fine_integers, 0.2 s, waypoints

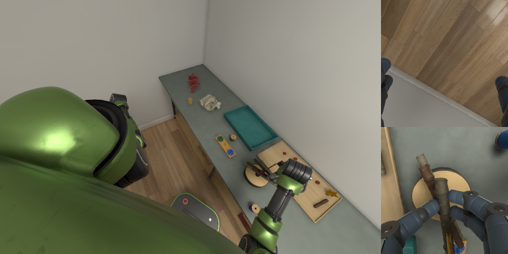R 475 -254 147, -6 4 -100, -90 44 7, 9, tips 0 -14 145, 12 12 146, -12 12 146. L 283 730 93, 0 0 -100, -100 0 0, 126, tips 0 75 145, 12 -74 147, -12 -74 147. Base. Camera 93 40 876, 48 30 -83, 53 -85 0
47483,-25438,14710,16497,-26372,-1071,906,0,-1408,14452,1152,1181,14565,-1151,1236,14630,28300,72997,9301,22195,-22193,1,12610,0,7519,14543,1152,-7410,14652,-1151,-7410,14652,0,0,0

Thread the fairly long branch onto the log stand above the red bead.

47510,-25394,13527,16510,-26425,-1063,1035,0,-1560,14450,1152,1336,14567,-1152,1389,14632,28304,72997,9303,22203,-22196,-2,12610,0,7519,14542,1152,-7410,14652,-1151,-7410,14652,2,3,-1
